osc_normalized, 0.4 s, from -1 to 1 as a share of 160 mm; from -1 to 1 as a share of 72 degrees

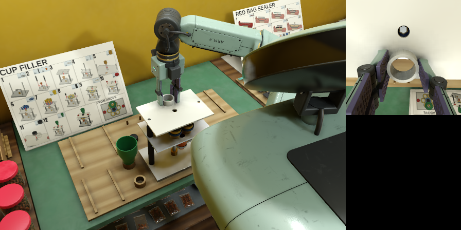R 620 55 245, 0 0 -100, -14 99 0, 39. Base. Camera -91 338 864, 68 -29 -67, -38 -93 2

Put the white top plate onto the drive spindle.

[0.001, 0.000, -0.067, 0.000, 0.000, 0.000, 0.50, 0.000, 0.000, 0.000]
